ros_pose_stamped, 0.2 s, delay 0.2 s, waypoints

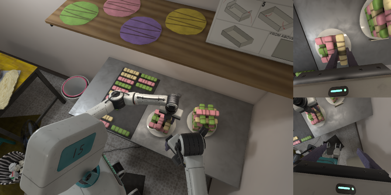R 384 -180 412, 0 0 -100, 0 -100 0, 128. L 569 65 104, 0 0 -100, 48 -88 0, 32. Base. Camera 212 -228 1175, 28 42 -86, 80 -60 -3
right_pose: {position: {x: 0.3835, y: -0.1796, z: 0.4122}, orientation: {x: -1.000, y: 0.000, z: 0.001, w: 0.002}}
right_gripper: {position: 0.1280}
left_pose: {position: {x: 0.5691, y: 0.0655, z: 0.1039}, orientation: {x: -0.968, y: -0.250, z: -0.001, w: 0.000}}
left_gripper: {position: 0.0317}
base: {forward: 0.0000, left: 0.0000, turn_left: 0.000}

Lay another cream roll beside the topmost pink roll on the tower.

right_pose: {position: {x: 0.3827, y: -0.1801, z: 0.4124}, orientation: {x: -1.000, y: 0.000, z: 0.000, w: 0.000}}
left_pose: {position: {x: 0.5674, y: 0.0645, z: 0.0817}, orientation: {x: -0.968, y: -0.250, z: -0.001, w: 0.000}}
left_gripper: {position: 0.0357}
base: {forward: 0.0003, left: 0.0000, turn_left: -0.001}
